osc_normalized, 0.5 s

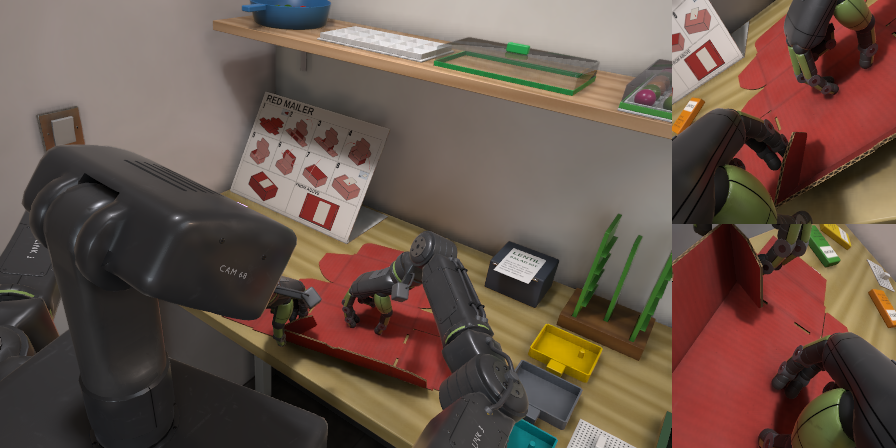R 595 -19 18, 1 0 -100, 8 100 0, 36, tips 15 21 124, 24 72 125, 6 72 125, -10 40 67, -22 39 60. L 479 91 54, 6 -2 -100, -100 -2 -6, 47, tips 15 -16 124, 24 -78 126, 6 -77 125, -10 -40 66, -21 -39 60. Base. Camera -199 -249 715, 81 31 -50, 39 -92 6

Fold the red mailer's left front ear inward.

[0.000, 0.000, 0.000, 0.000, 0.000, 0.000, 0.03, 0.000, 0.000, 0.000, 0.000, 0.002, -0.006, 0.000, 0.000, 0.000, 0.000, 0.000, 0.000, 0.000, 0.000, 0.000, -0.011, -0.023, 0.002, 0.017, -0.003, 0.007, 0.03, 0.000, 0.000, 0.000, -0.003, 0.002, -0.006, 0.000, 0.000, 0.000, 0.000, 0.000, 0.000, 0.000, 0.000, 0.000, 0.000, 0.000, 0.000]
